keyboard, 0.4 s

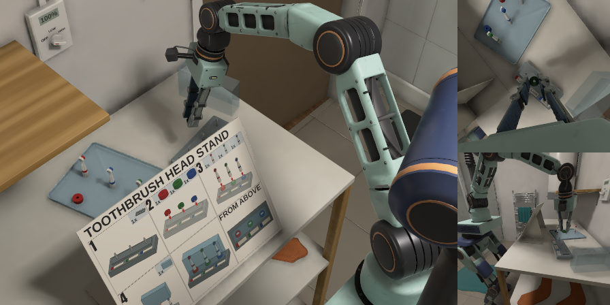R -84 1123 1096, -24 96 -10, -36 1 93, 23. Base. Camera 2078, 0 75 66, 100 -1 0

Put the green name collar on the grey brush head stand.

> d25 f26 w15 k1 q8 j2 x23
